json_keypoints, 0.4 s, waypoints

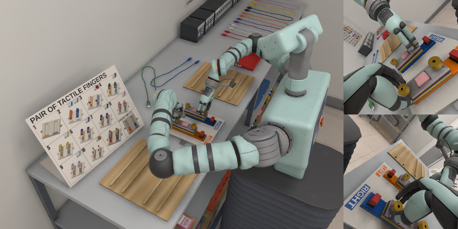R 386 -47 920, 0 -1 -100, 16 99 -1, 26, tips 12 20 105, 18 58 105, 3 59 106. L 471 60 919, 0 2 -100, -11 99 1, 27, tips 12 -20 105, 18 -59 106, 4 -59 105. Base. Camera 11 926 1847, 36 -64 -68, -87 -50 1
{"right": {"points": [385.3, -45.4, 1039.8, 382.1, -69.6, 920.1, 389.3, -24.7, 919.5], "thumb": [12.0, 20.5, 104.5], "index": [18.0, 58.2, 105.1], "middle": [3.2, 59.0, 105.5]}, "left": {"points": [470.5, 57.8, 1039.0, 468.3, 83.0, 919.3, 473.4, 36.2, 918.6], "thumb": [11.8, -19.6, 104.6], "index": [18.2, -59.0, 105.6], "middle": [3.5, -59.5, 105.2]}, "base": [0.0, 0.0, 0.000]}

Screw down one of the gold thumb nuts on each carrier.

{"right": {"points": [387.8, -47.0, 1040.0, 402.8, -65.2, 920.1, 371.7, -30.1, 920.0], "thumb": [12.1, 20.3, 104.5], "index": [18.0, 58.4, 105.1], "middle": [3.2, 58.7, 105.5]}, "left": {"points": [471.1, 56.5, 1038.8, 451.1, 69.4, 918.9, 490.0, 43.9, 918.7], "thumb": [11.9, -20.1, 104.6], "middle": [3.5, -59.0, 105.1]}, "base": [0.0, 0.2, 0.000]}
